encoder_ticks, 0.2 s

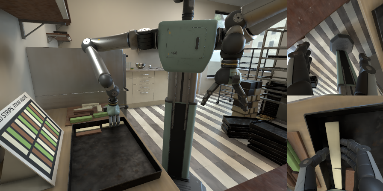R joints 68 80 -119 125 -60 -30 93, 202 -410 27, -17 -12 -98, 77 60 -21, 28, tips 0 -24 145, 23 21 147, 0 22 146, -23 22 146. L joints 126 38 -124 140 -62 11 -84, 360 174 276, 0 0 -100, 0 -100 0, 126, tips 0 76 145, 23 -74 147, 0 -74 147, -23 -74 147. Torso joints 836. Base. Camera 1014 14 472, -93 -25 -27, -27 96 2
2821,2955,693,3471,1360,1710,3110,28,0,-24,145,23,21,147,0,22,146,-23,22,146,3485,2478,632,3638,1340,2168,1090,126,0,76,145,23,-74,147,0,-74,147,-23,-74,147,836,0,0,2048

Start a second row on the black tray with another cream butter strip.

2822,2956,694,3472,1357,1711,3111,30,0,-25,144,23,22,147,0,23,146,-23,23,146,3485,2478,632,3638,1339,2168,1090,126,0,76,145,23,-74,147,0,-74,147,-23,-74,147,836,0,0,2048
